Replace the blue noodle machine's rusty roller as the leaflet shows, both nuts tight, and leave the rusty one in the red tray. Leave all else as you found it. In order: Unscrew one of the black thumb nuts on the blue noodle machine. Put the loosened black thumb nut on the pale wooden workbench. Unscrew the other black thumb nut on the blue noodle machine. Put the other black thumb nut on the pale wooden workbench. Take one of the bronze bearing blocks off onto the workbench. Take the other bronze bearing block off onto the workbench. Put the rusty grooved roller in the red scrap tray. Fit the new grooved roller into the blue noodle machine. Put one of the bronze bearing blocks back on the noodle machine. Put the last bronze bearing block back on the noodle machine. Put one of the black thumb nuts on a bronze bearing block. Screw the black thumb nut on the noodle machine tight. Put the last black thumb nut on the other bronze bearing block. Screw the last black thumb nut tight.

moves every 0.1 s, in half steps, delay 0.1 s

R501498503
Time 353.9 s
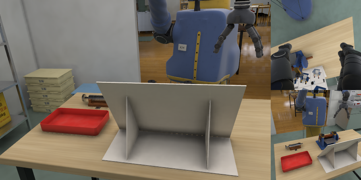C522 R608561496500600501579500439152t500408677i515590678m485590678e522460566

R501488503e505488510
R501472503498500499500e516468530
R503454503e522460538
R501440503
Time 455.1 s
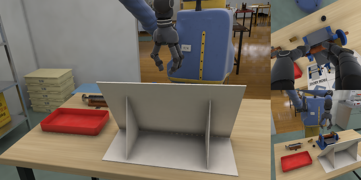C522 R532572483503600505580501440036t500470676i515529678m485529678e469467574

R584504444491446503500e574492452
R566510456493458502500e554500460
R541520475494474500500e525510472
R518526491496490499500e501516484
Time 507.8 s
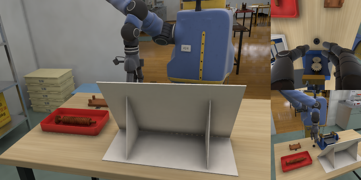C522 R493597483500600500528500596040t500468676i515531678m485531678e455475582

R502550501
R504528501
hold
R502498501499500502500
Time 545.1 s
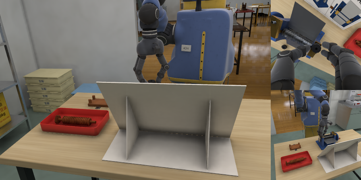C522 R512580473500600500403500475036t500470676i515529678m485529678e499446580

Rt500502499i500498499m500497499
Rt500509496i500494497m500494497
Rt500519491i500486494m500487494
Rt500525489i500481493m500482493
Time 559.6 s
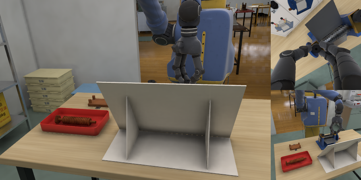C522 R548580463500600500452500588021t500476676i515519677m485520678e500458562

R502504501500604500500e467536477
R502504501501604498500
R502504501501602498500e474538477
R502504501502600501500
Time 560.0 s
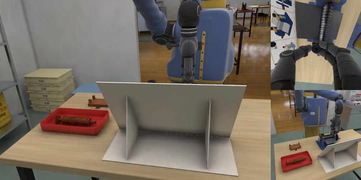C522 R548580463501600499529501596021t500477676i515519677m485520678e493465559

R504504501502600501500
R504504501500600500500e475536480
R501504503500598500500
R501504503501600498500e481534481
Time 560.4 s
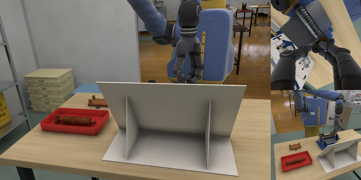C522 R548580463500600499587500549021t500477676i515519677m485520678e487472555

R504504501501598498500
R504504501500598500500
R504504501502600501500e487532481
R504506501503598499500
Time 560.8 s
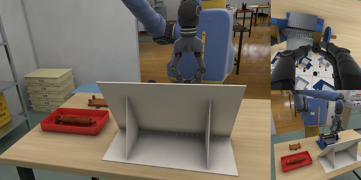C522 R548580463500600499597500477021t500477676i515519677m485520678e483479553

R504504501500594500500
R502504501500588500500e489526488
R504504501500586500500e501502498
R504504501500588500500e504496501
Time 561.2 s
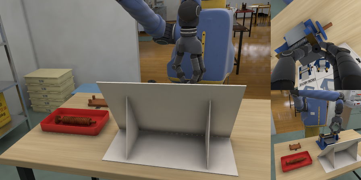C522 R548580463500600500566500425020t500477676i515519677m485520678e480484550

R502504501500592500500
R502504501501592498500e489526488
R502506501501590498500e494514494
R502506501500584500500e504496501
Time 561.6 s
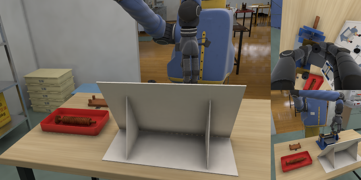C522 R548580464500600500495500400020t500477676i515519677m485520678e480485550

R502504501500554500500
R502504501500520500500
hold
hold
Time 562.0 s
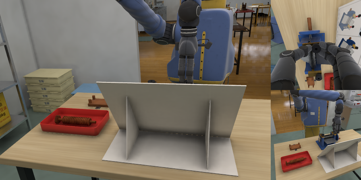C522 R548580464500600500463500407020t500477676i515519677m485520677e480484550

R502504501500498500500t500509497i500494498m500493498e506492502
R502504501500492500500t500501500i500499500m500499500e512480508
R502504501499476502500t500499500i500501500m500501500e511482505
R502504501499458502500t500498500i500502500m500503500
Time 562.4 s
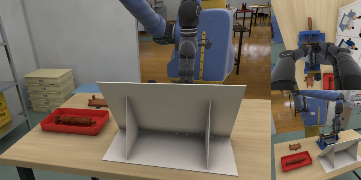C522 R548580464500600500468500405023t500475677i515520678m485520678e482481551

R502504501500434500500t500497500i500503500m500504500
R502500501500414500500t500495500i500506500m500507500
R501496503499406502500t500495500i500506500e515476511
R504496501500404500500t500498500
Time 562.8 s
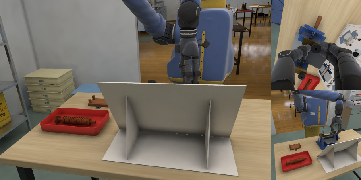C522 R548581463500600500522500402032t500471677i515525678m485526678e484478553

R504494501500404500500e519472512
R502496501499404502500
R502496501497402501500e523472513
R502498501500400500500
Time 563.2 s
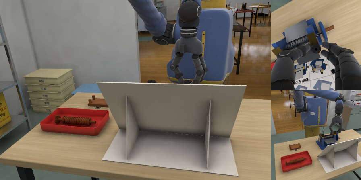C522 R548580464500600500583500444036t500470677i515528678m485528678e488471556

R502494501500402500500e526474512
R504496499500402500500
R504496501499400502500e529472513
R504498501497400501500
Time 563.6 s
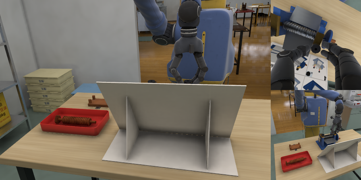C522 R548580463500600501599500517036t500470677i515528678m485528678e494464559

R504496501498398499500e531470514
R502498501500398500500
R502498501499396502500
R504498501497396501500e540474514
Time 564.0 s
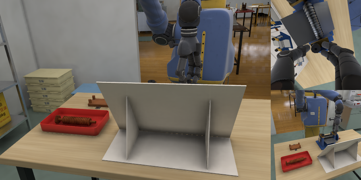C522 R548580463500600500557500582036t500470677i515528678m485528678e502457563

R504496501498396499500
R504496501500396500500
R502498501499394502500e546476512
R504498501499394502500
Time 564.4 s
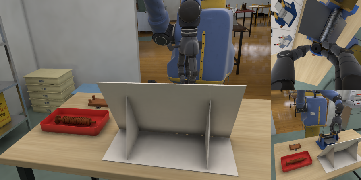C522 R548580463500600500480500598036t500470677i515528678m485528678e511451566

R503496503500392500500
R501496503498390499500e548482513
R502498501498396499500
R504496501499402502500
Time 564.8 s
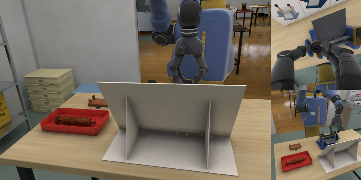C522 R548580464500600500414500551036t500470677i515528678m485528678e523445570

R501498503499408502500
R501498503500410500500e513498500
R499498502500410500500e494504494
R500498500500430500500e494504494
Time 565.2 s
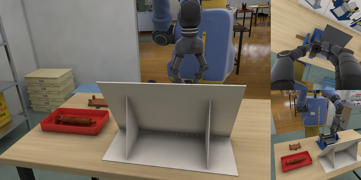C522 R548580464500600500400500491036t500470677i515528678m485528678e531443572

R504498501500468500500
R506498502500492500500
hold
R502498501
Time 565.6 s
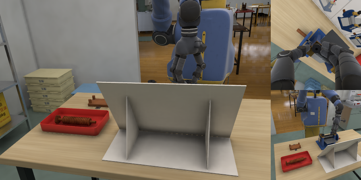C522 R548580464500600500409500459036t500470677i515528678m485528678e531443572

Rt500505500i500495500m500496500
hold
Rt500505500m500496500
Rt500505500i500495500m500496500
Rm500496500
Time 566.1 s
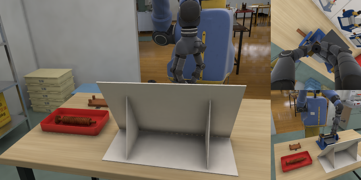C522 R548580464500600500409500459027t500474677i515524678m485524678e531443572

Rt500501499i500501500m500501500
Rt500510496i500494498m500494498
Rt500520492i500487495m500487495
Rt500525489i500482493m500482493
Rt500525489i500482493m500482493
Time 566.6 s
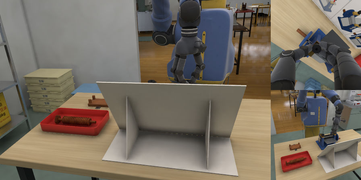C522 R548580464500600500409500459021t500478676i515520677m485521677e531443572

R502496501500512500500m500482493e478508491
R502496501500536500500e446518485
R500496500500560500500e423530478
R500496500500578500500t500523490m500482494
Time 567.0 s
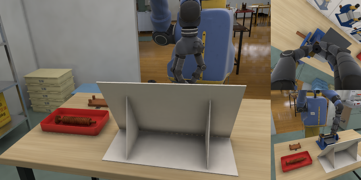C522 R548580464500600500404500471019t500479676i515520677m485521677e525444571

R501496503500588500500
R501496503500596500500t500523490i500484494m500483494
R501498503500602500500t500522491i500485495m500484495
R501498503500604500500t500521491m500485495
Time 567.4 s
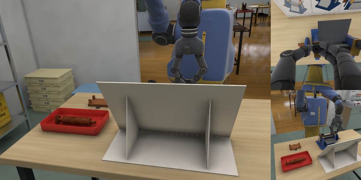C522 R548580463500600500411501546019t500478676i515519677m485521677e512450567

R501498503501604498500i500486495
R503498503503604499500t500520491i500487495m500486495e465532477
R503498503502604501500t500520492i500488496m500487496
R503498503500602500500t500519492i500489496m500488496
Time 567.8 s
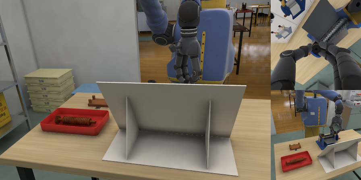C522 R548580463501600500471500596020t500478676i515519677m485520677e502457563

R503498503500600500500
R503500503503600499500e473534479
R505500504503600499500
R505498504500598500500
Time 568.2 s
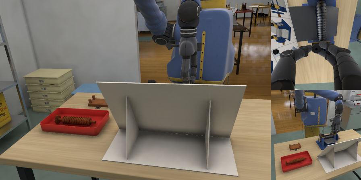C522 R548580463501600500547500588020t500478676i515519677m485520677e494464560

R505498504500592500500e486522485
R505498504502588501500e495516488
R505500504502584501500
R505500504501588498500e482530484
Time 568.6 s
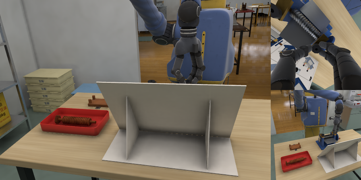C522 R547580463500600500593500537020t500478676i515519677m485520677e490469557

R505500504501596498500
R506500502500598500500
R506500502500594500500e487530481
R506500502500596500500
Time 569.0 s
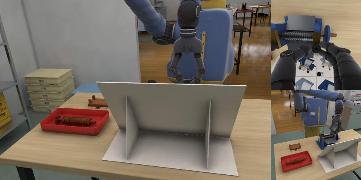C522 R547580463500600499594500466020t500478676i515519677m485521677e485475554

R506500502501596498500
R506500502501594498500i500488496m500486495e488528484
R506500502502594501500
R506500500502594501500
